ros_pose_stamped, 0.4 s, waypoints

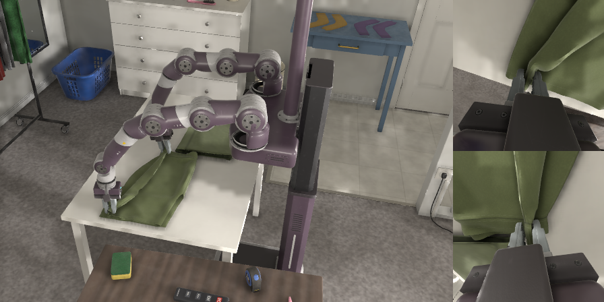R 485 -130 31, -20 -1 -98, 98 5 -20, 18. L 567 293 31, 1 1 -100, -97 -24 -1, 18. Base. Camera -110 1465 1264, 16 -79 -59, -98 -22 3
right_pose: {position: {x: 0.4847, y: -0.1296, z: 0.0314}, orientation: {x: -0.685, y: -0.722, z: 0.073, w: 0.068}}
right_gripper: {position: 0.0183}
left_pose: {position: {x: 0.5674, y: 0.2934, z: 0.0311}, orientation: {x: -0.786, y: 0.618, z: 0.000, w: 0.006}}
left_gripper: {position: 0.0182}
base: {forward: 0.0000, left: 0.0000, turn_left: 0.000}

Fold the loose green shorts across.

right_pose: {position: {x: 0.4918, y: -0.1296, z: 0.0316}, orientation: {x: -0.686, y: -0.723, z: 0.059, w: 0.056}}
right_gripper: {position: 0.0223}
left_pose: {position: {x: 0.5748, y: 0.2934, z: 0.0317}, orientation: {x: -0.786, y: 0.618, z: -0.017, w: 0.023}}
left_gripper: {position: 0.0222}
base: {forward: 0.0002, left: 0.0000, turn_left: 0.000}
